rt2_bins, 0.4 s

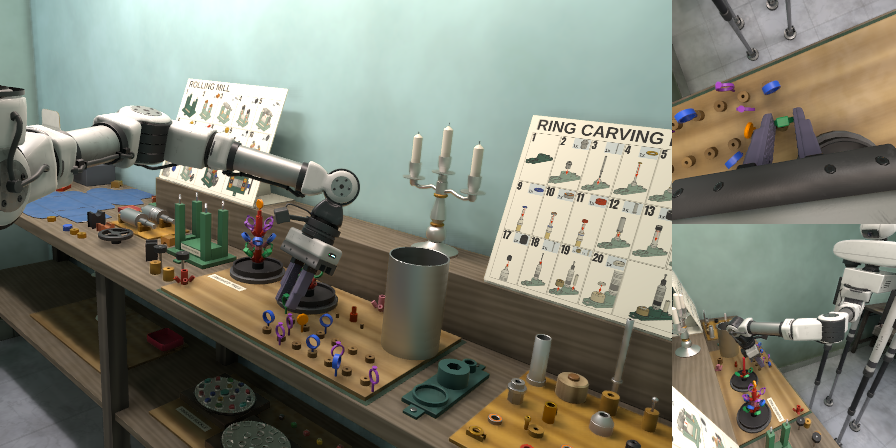R 695 -111 55, -43 15 -89, 27 96 3, 23. Camera -34 -705 461, 80 54 -27, 58 -81 7

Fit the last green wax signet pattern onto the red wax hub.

0 146 124 137 154 86 201 205
